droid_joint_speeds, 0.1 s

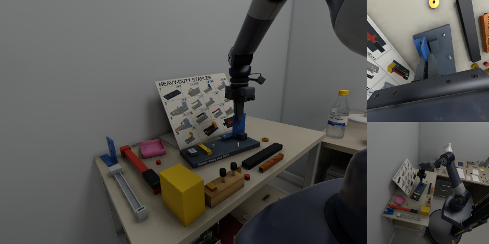R joints 16 49 76 0 54 69, 553 -142 110, 1 0 -100, -100 -7 -1, 5. Torso joints 537. Camera 24 268 318, 90 -31 -31, -35 -93 -8

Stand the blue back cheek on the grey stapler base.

[0.00, 0.03, 0.03, 0.00, -0.05, 0.00, 1.00, 0.000]
